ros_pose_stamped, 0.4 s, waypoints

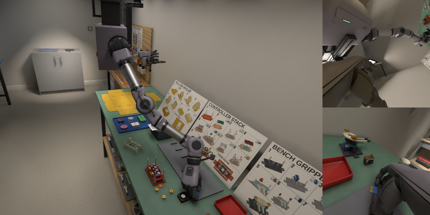R 354 -779 7, 27 -20 -94, -68 -73 -5, 12, tips 16 28 108, 23 65 110, 5 44 74, -11 40 66, -27 38 60. L 358 107 417, 74 -64 18, 65 65 -39, 96, tips 15 12 123, 26 -105 124, 5 -106 125, -16 -106 122, -40 -102 103. Base. Camera 7 -1305 727, 24 87 -44, 97 -23 7
right_pose: {position: {x: 0.3541, y: -0.7794, z: 0.0065}, orientation: {x: 0.915, y: -0.366, z: 0.166, w: 0.042}}
right_gripper: {position: 0.0118}
right_thumb: {thumb_x: 0.0156, thumb_y: 0.0275, thumb_z: 0.1083}
right_index: {index_x: 0.0225, index_y: 0.0649, index_z: 0.1098}
right_middle: {middle_x: 0.0050, middle_y: 0.0437, middle_z: 0.0744}
right_ring: {ring_x: -0.0113, ring_y: 0.0403, ring_z: 0.0660}
right_little: {little_x: -0.0271, little_y: 0.0377, little_z: 0.0598}
left_pose: {position: {x: 0.3585, y: 0.1073, z: 0.4173}, orientation: {x: 0.097, y: 0.632, z: -0.408, w: 0.652}}
left_gripper: {position: 0.0960}
left_thumb: {thumb_x: 0.0151, thumb_y: 0.0120, thumb_z: 0.1231}
left_index: {index_x: 0.0259, index_y: -0.1055, index_z: 0.1244}
left_middle: {middle_x: 0.0050, middle_y: -0.1062, middle_z: 0.1253}
left_ring: {ring_x: -0.0161, ring_y: -0.1063, ring_z: 0.1217}
left_little: {little_x: -0.0397, little_y: -0.1021, little_z: 0.1032}
base: {forward: 0.0000, left: 0.0000, turn_left: 0.000}

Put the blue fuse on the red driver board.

right_pose: {position: {x: 0.3546, y: -0.7804, z: 0.0053}, orientation: {x: 0.915, y: -0.366, z: 0.167, w: 0.043}}
right_gripper: {position: 0.0048}
right_thumb: {thumb_x: 0.0156, thumb_y: 0.0307, thumb_z: 0.1083}
right_index: {index_x: 0.0223, index_y: 0.0573, index_z: 0.1098}
right_middle: {middle_x: 0.0050, middle_y: 0.0440, middle_z: 0.0742}
right_ring: {ring_x: -0.0114, ring_y: 0.0403, ring_z: 0.0661}
right_little: {little_x: -0.0271, little_y: 0.0377, little_z: 0.0599}
left_pose: {position: {x: 0.3584, y: 0.1072, z: 0.4173}, orientation: {x: 0.097, y: 0.632, z: -0.408, w: 0.652}}
left_thumb: {thumb_x: 0.0150, thumb_y: 0.0120, thumb_z: 0.1231}
left_index: {index_x: 0.0259, index_y: -0.1054, index_z: 0.1244}
base: {forward: 0.0000, left: 0.0001, turn_left: 0.000}
